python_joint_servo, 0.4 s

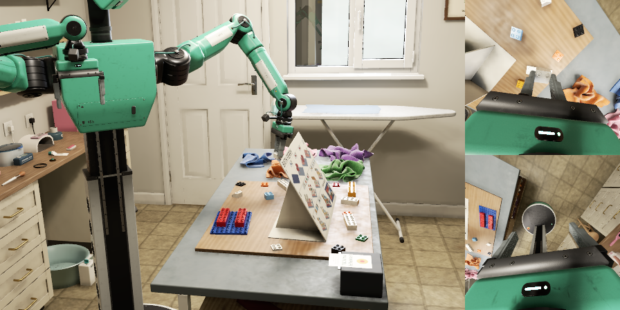R joints 110 41 -84 126 -66 97 -93, 403 -130 1348, 0 0 -100, 0 -100 0, 110. L joints 57 126 -113 107 -68 43 -131, 75 673 1008, -1 -18 -98, -100 6 0, 31. Torso joints 832. Base. Camera 1979 -307 1604, -89 36 -27, 39 92 -3
right.servo_j([1.928, 0.713, -1.458, 2.191, -1.146, 1.689, -1.623])
right.gripper.move(0.110)
left.servo_j([0.988, 2.192, -1.964, 1.864, -1.195, 0.756, -2.280])
left.gripper.move(0.031)
torso.move(0.832)
base.move(0.000, 0.000, 0.000)

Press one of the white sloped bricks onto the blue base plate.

right.servo_j([1.928, 0.713, -1.457, 2.191, -1.145, 1.688, -1.622])
left.servo_j([0.882, 2.041, -1.898, 2.121, -1.611, 0.703, -2.197])
left.gripper.move(0.021)
